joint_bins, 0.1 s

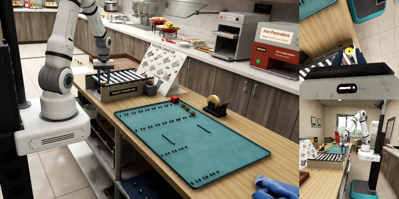R joints -40 19 125 0 36 145, 374 267 137, 0 0 -100, -97 26 0, 40. Torso joints 582. Base. Camera -152 -1054 635, 50 77 -39, 85 -52 6

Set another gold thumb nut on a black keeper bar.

136 126 124 128 133 104 93 128 128 128 128
